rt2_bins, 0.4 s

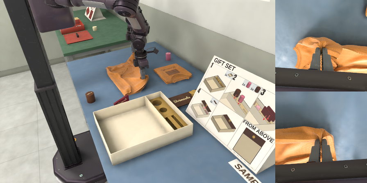R 429 -207 76, 0 0 -100, -9 -100 0, 4. L 487 80 127, -6 0 -100, 1 -100 0, 3. Base. Camera 23 -1278 706, 27 80 -54, 92 -37 -9

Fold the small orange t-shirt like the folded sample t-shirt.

0 142 125 128 128 128 121 248 108 128 138 127 125 128 254 128 128 128
